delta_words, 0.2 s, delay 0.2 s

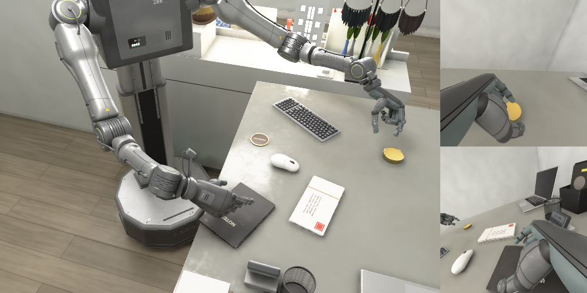R 58 855 697, 52 62 59, 75 0 -66, 62, tips 18 1 148, 18 110 149, 7 52 89, -12 48 79, -26 46 71. L 613 837 974, -15 73 -66, -97 0 23, 32, tips 18 -21 148, 18 -91 149, 8 -52 88, -12 -48 79, -25 -46 71. Camera 944, 0 69 73, 100 -1 0

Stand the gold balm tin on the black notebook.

R right 0 open 1t500500500i500500500m500500500r500500500l501500500 L right 0 open 25t500518500i500482500m500500500r500500500l500500500
